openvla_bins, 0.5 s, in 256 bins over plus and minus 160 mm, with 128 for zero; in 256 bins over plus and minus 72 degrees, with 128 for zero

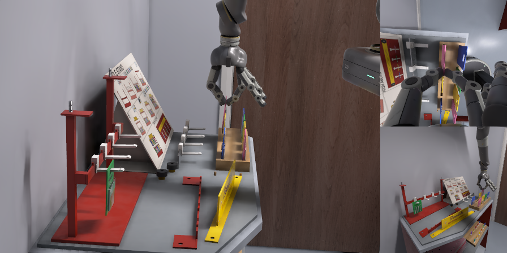R 114 -88 1872, -4 94 35, 100 6 -5, 0, tips 0 -11 175, 30 118 163, 0 9 177, -30 114 166. Base. Camera 564, 4 -96 -27

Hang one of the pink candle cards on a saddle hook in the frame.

128 122 126 128 128 128 0 128 128 128 128 119 134 128 128 128 128 125 129 128 128 128
